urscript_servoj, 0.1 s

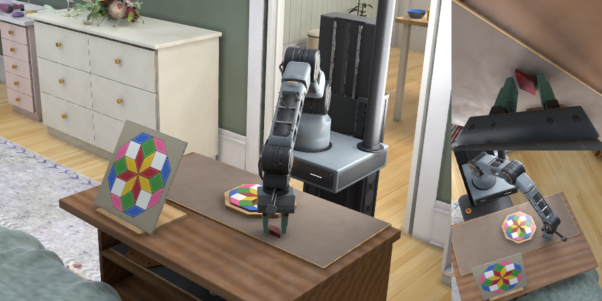R joints -27 50 77 1 52 -16, 555 268 31, 1 1 -100, 67 -74 0, 37. Torso joints 440. Camera 1816 1235 861, -69 -63 -36, -68 74 1
servoj([-0.4659, 0.8768, 1.3455, 0.0236, 0.9024, -0.2868])
rq_move(155)
set_torso([0.440])

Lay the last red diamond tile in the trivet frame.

servoj([-0.4691, 0.8824, 1.3417, 0.0181, 0.9017, -0.2799])
rq_move(206)
